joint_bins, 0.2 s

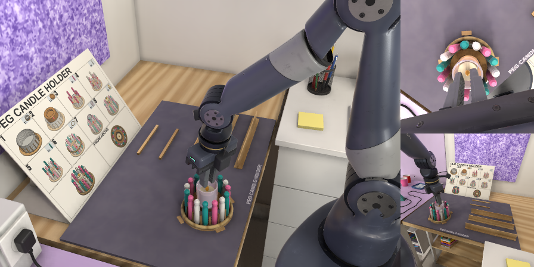R joints -23 20 113 -6 40 33, 388 125 916, 14 -1 -99, -9 -100 0, 13. Torso joints 480. Base. Camera -78 623 1567, 56 -57 -60, -72 -70 -1

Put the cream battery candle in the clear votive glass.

128 106 125 130 152 125 30 128 128 128 128
